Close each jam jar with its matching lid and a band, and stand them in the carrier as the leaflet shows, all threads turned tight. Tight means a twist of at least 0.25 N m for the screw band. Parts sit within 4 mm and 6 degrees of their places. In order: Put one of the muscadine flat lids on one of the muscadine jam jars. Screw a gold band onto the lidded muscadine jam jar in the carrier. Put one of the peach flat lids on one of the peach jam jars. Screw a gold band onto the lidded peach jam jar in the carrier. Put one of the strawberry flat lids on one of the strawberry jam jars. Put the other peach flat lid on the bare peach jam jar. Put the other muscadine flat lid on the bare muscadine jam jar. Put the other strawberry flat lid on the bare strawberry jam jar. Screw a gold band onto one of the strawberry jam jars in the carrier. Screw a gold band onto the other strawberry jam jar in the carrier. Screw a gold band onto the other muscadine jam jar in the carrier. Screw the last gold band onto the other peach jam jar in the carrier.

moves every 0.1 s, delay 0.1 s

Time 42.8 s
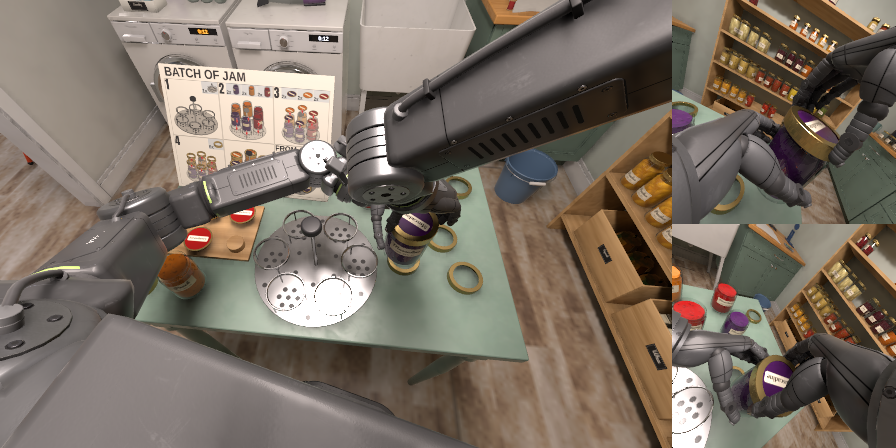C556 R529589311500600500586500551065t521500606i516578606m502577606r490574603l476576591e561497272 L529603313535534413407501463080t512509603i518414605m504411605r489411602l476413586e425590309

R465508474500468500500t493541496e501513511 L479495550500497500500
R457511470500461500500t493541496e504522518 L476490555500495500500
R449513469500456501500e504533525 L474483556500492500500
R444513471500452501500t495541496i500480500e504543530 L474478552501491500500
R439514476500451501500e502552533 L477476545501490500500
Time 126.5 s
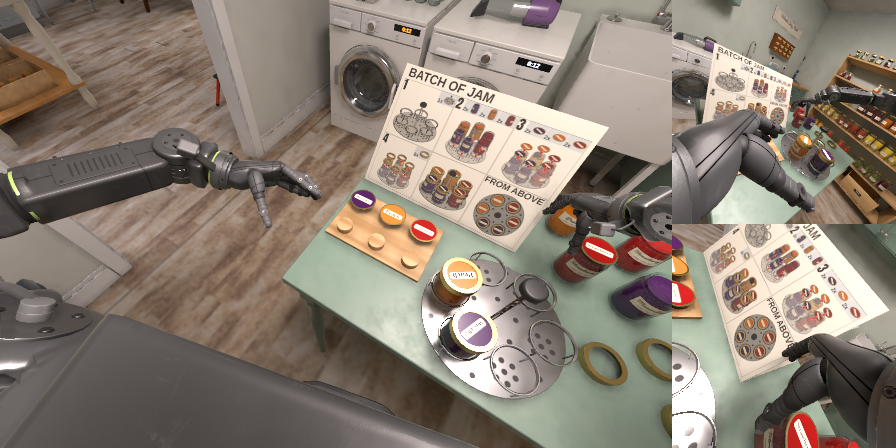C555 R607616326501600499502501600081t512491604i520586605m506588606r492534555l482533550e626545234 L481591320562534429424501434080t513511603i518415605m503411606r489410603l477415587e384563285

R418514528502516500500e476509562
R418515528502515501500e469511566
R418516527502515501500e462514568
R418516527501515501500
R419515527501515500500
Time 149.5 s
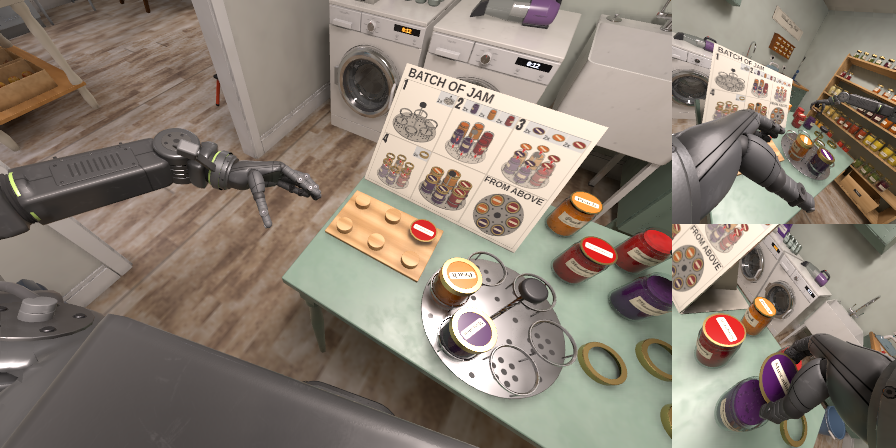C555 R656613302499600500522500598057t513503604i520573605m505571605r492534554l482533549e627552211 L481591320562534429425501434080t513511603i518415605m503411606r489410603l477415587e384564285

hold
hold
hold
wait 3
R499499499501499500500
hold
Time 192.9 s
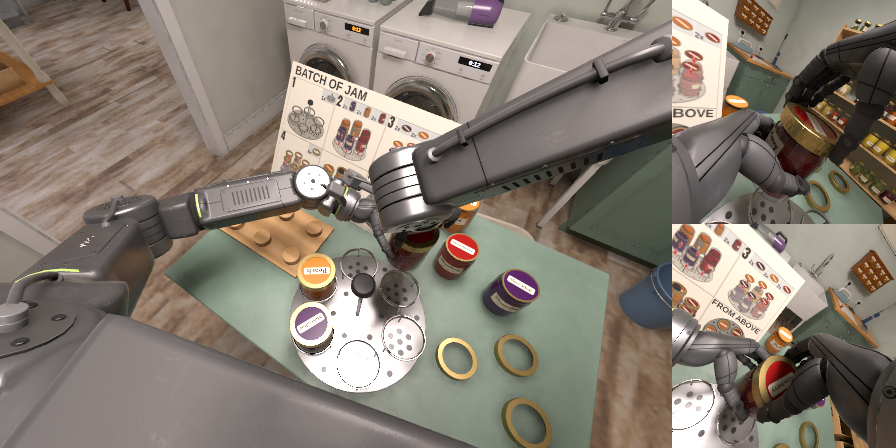C556 R532596312500600500577500564066t513499605i517576606m504577606r489573603l477574592e568503276 L531610312550534420415500447064t514498605i517422606m503421606r489422602l477424591e421590306

R502499498500524500500t499542495i499476498
R502498498500523500500
R502499498500522500500e495510508
R502498498500522500500t503542496r501493499
R502499497500522500500
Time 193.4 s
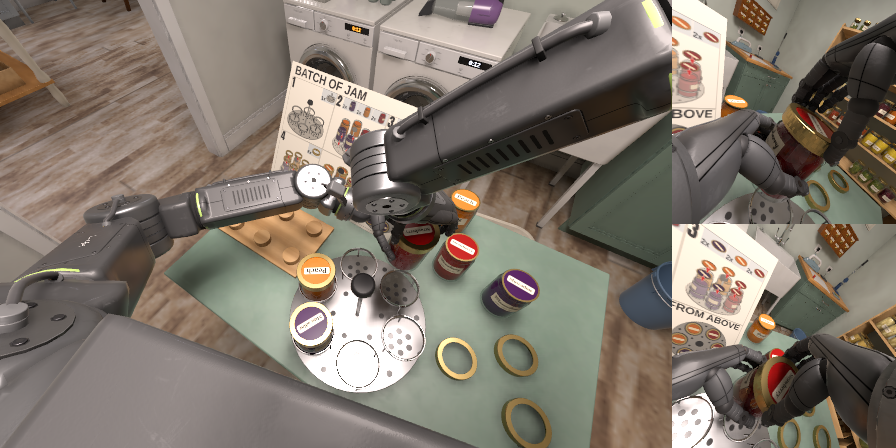C556 R532596312500600501591500541066t507498605i519575606m505577606r490575603l477574592e562503277 L531610312549534420415499448064t513498605i517422606m503421605r490422602l477425591e421590306

R502498497500519500500t508542496i497478498
R501498497499515500500
R500498499500495500500t513542497m498483498 L500499498500500500500
Rt515543496
hold
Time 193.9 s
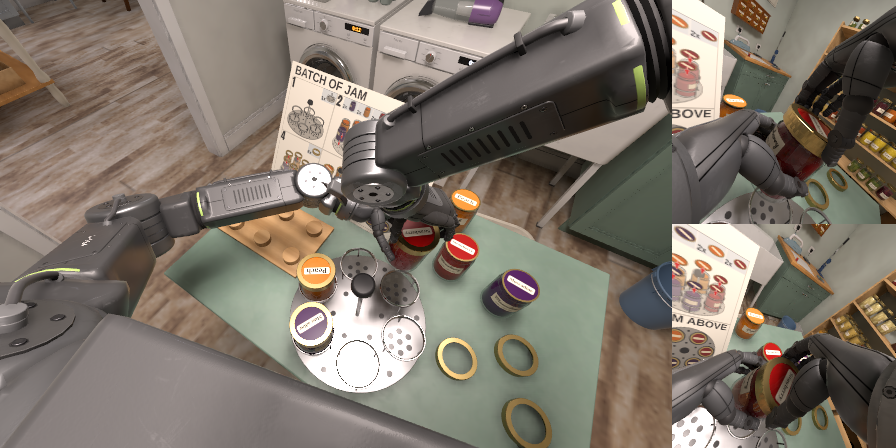C556 R532596312500600501596499528066t504498604i519574606m505577606r490575603l477574592e561505279 L531610311548534419414499449064t512498605i518422606m503421605r490422602l477425591e421590306

Rt514543496r500491500 L501499499
hold
Lt500476499i500512501m500507500r500504500
R501498498t512544495 L500499499501498499500t501500500i500500501m500501500r500501500
R501498498 Lt500501500i500499500m500499500r500499500l500499500
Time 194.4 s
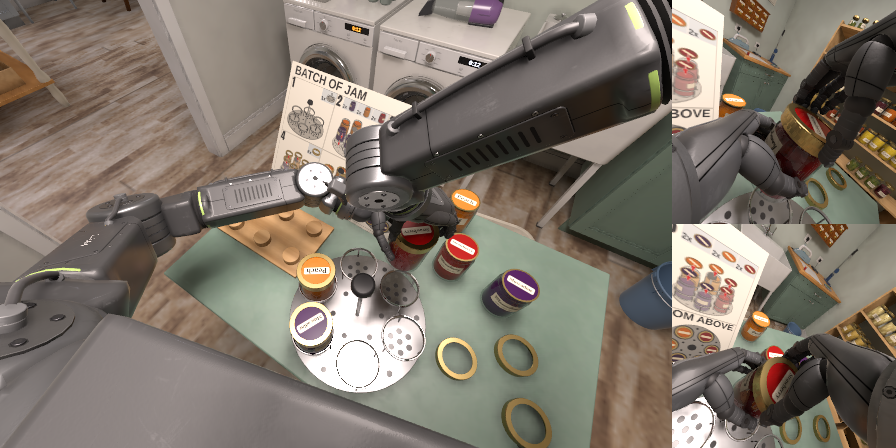C556 R532596312500600501594499534066t510497605i518575606m504577606r489573603l477574592e562505278 L531610312547534419414499449065t511499605i518422606m503421606r489421602l477425591e422590307

Lt501501500i500499500m500498500r500498500l500498500
Rt504543495i498477498m500486497r501497499 Lt500501500i500499500m500497500r500497500l500498500
Rt500543495i499477498r501500500 Lt500502500i500498500m500497500r500497500l500497499
R501498498500498500500t497542495r501502500 L498500503t501509499i500494499m500492500r500493500l500492496
R501498496500493500500t495542496r501500500 L493500510t501510499i500492498l500491496
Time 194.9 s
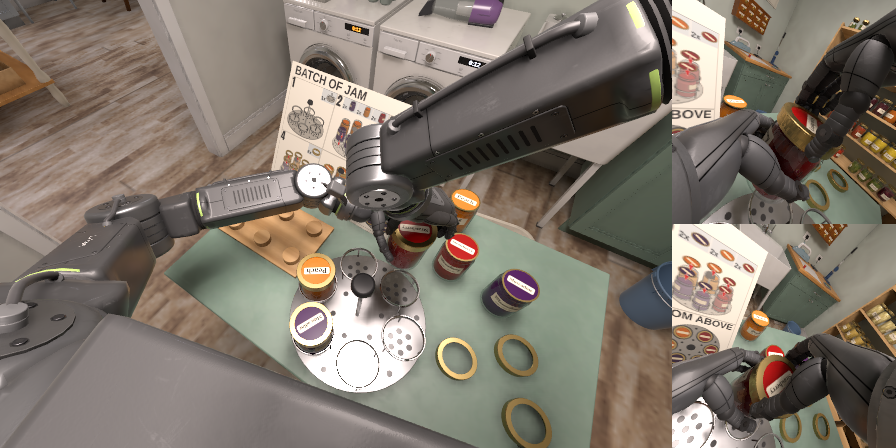C556 R532596312500600501594500533065t523498605i515576606m502575606r489571603l477574592e562505279 L531609312549534420415500448072t511502604i518417606m503417606r489418602l477421590e421590306

R500498493500486500500t493542496m502486498r501496499e500491493 L486499521t501507499i500492498r500495500
R500498491500478500500t493542495i501476498r501493499e502487490 L479499533i500497499r500496500l499494497
R500498489500470500500t492542495e507485487 L473496542i500501500
R500498487500462500500e515487486 L467492548501500499500l500498499
R500498485500455500500t493542495i501476498r501494500e526491485 L465487546
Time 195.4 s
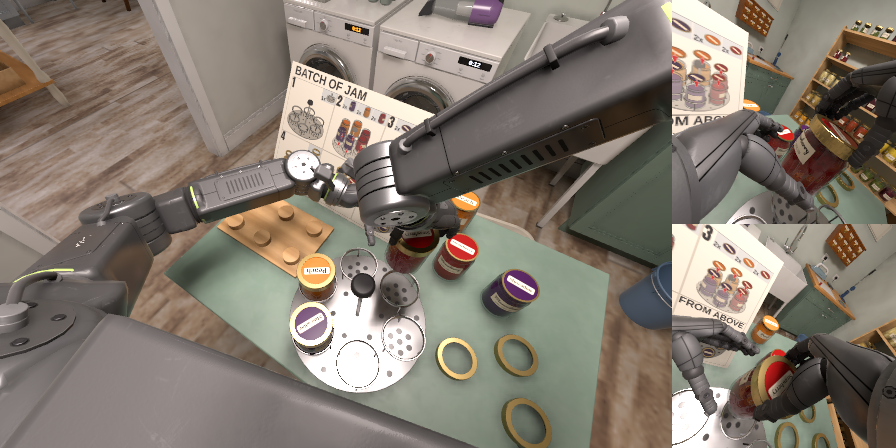C556 R532596310500600501584500555065t517498605i516576606m502576606r490572602l477574592e563502276 L525609322549534420415500448080t512511603i518412605m503411606r489410602l476412586e420590306

R500498483500450500500e542501487 L466482539
R500498482500447500500e554510487 L471480529
R500499482500446500500t496542495m502484497e557512484 L477481520
R501499482500445500500e554510478 L484485513
R500499481500445500500e550507473
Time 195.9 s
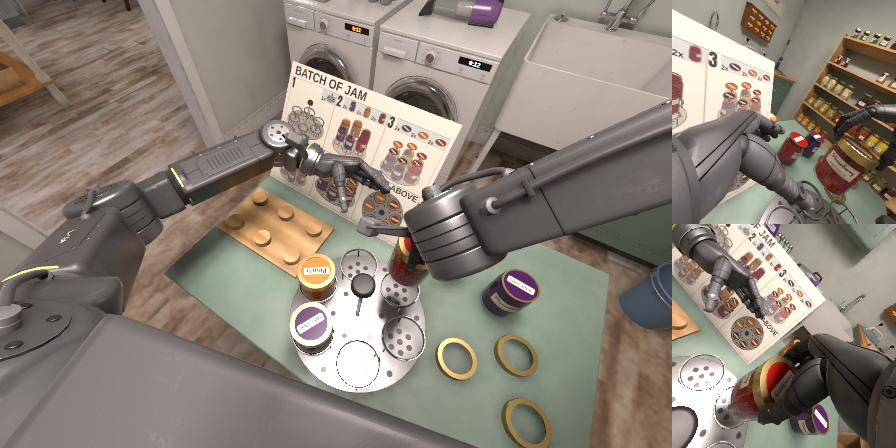C556 R532596305500600501533500595066t511498605i517576606m503577606r490574603l477574592e577502271 L513603336549535420415501448080t512511603i518415605m503411606r489409602l477412586e418585308

R500499480500445500500e553513471
R499499480500445500500e559524470
R500500480500445500500e561535470
R501500480500445500500e556537469
R501501479500445501500e543530472
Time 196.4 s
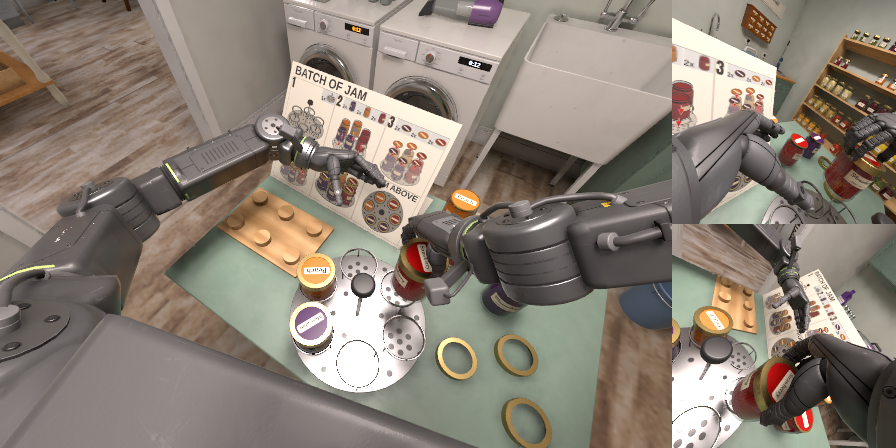C555 R531597298501600500461500592066t509498605i518575606m504577606r490574603l477574592e598508261 L511602337549535420415501448080t512511603i518415605m503411606r489409602l477412586e417584308

R500502479500445501500t502542495i499477498r500492500e527517477
R499502479500446501500e515509485
R498501481501449502500e516519490
R497501482501450502500t503542495m500483497e521538496
R498504480500449502500e520549502
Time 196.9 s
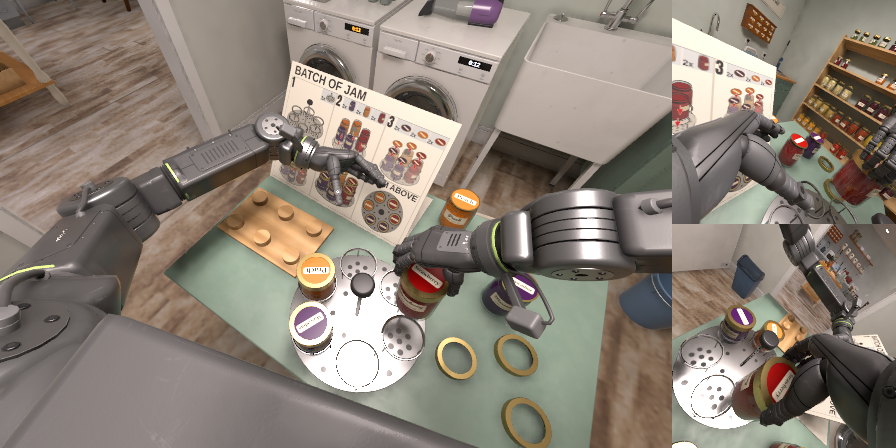C555 R532598289502600500408501539066t510498605i518575606m504577606r490574603l477574592e612519253 L511602337549535420415501448080t512511603i518415605m503411606r489409602l477412586e417584308

R498507478499448502500e515551508
R499509476499450502500t503542495e506542512
R498510478499455502500
R497512481499461502500
R498513484499468501500
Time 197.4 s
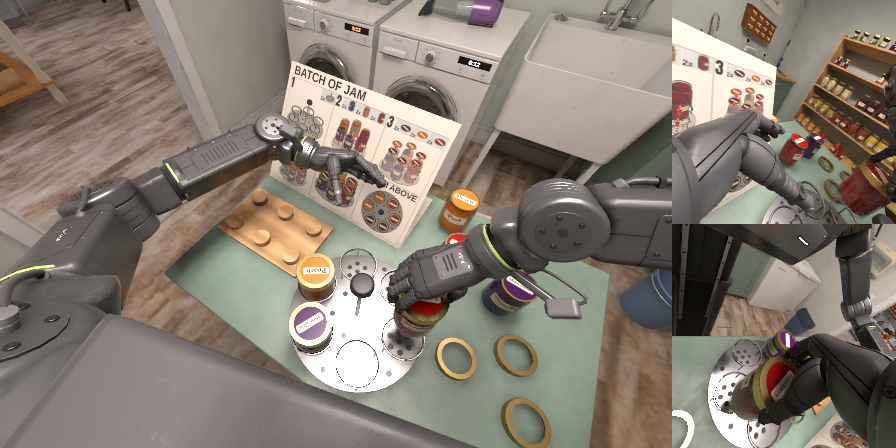C555 R531602282500600501402501483066t512498605i518575606m503577606r490574603l477574592e615532255 L511602337549535420415501448080t512511603i518415605m503411606r489409602l477412586e416584308

R498515488499475501500
R499513492499482500500
R499509495500489500500
hold
R500501498
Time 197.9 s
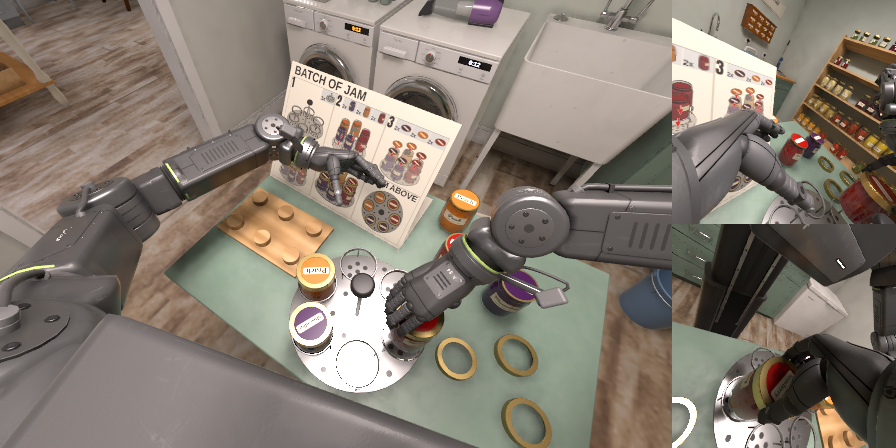C556 R531607279499600500411499455066t512498605i518575606m503577606r490574603l477574592e613539261 L511602337549535420415501448080t512511603i518415605m503411606r489409602l477412586e417584308

hold
hold
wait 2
R499501498
R499504496500500501500
R499508495e500504501
